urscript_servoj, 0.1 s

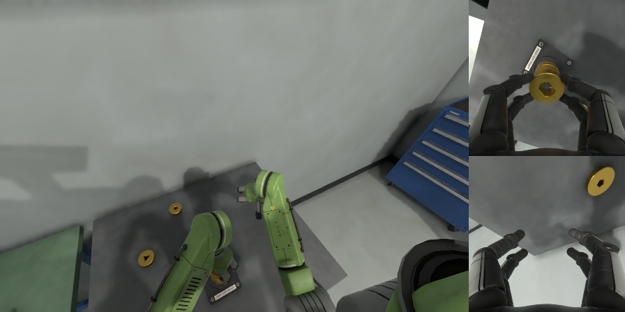R joints -3 -22 53 88 144 112 67, 538 -169 140, 47 3 -88, 15 98 12, 69, tips 18 -43 146, 18 43 146, -18 43 147, -18 -42 146. L joints -41 -47 84 77 119 149 26, 310 -1 132, 1 0 -100, 70 72 0, 39, tips 19 27 145, 18 -28 145, -18 -28 145, -18 28 145. Torso joints 817. Base. Camera 113 -16 789, 72 -14 -69, -19 -98 0
servoj([-0.0601, -0.3767, 0.9285, 1.5384, 2.5081, 1.9548, 1.1757]) # right
rq_move(115) # right
set_thumb([0.018, -0.043, 0.146]) # right
set_index([0.018, 0.043, 0.146]) # right
set_middle([-0.018, 0.043, 0.147]) # right
set_ring([-0.018, -0.042, 0.146]) # right
servoj([-0.7187, -0.8176, 1.4593, 1.3407, 2.0723, 2.6003, 0.4517]) # left
rq_move(176) # left
set_thumb([0.019, 0.027, 0.145]) # left
set_index([0.018, -0.028, 0.145]) # left
set_middle([-0.018, -0.028, 0.145]) # left
set_ring([-0.018, 0.028, 0.145]) # left
set_torso([0.817])
set_base([0.000, 0.000, 0.0000])

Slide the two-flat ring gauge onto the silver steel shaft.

rq_move(113) # right
set_index([0.018, 0.044, 0.146]) # right
set_middle([-0.018, 0.044, 0.147]) # right
set_ring([-0.018, -0.043, 0.146]) # right
servoj([-0.7197, -0.7914, 1.3886, 1.3672, 2.1063, 2.5592, 0.4861]) # left
rq_move(207) # left
set_thumb([0.019, -0.004, 0.132]) # left
set_index([0.019, 0.015, 0.123]) # left
set_middle([-0.017, 0.016, 0.123]) # left
set_ring([-0.017, -0.015, 0.123]) # left
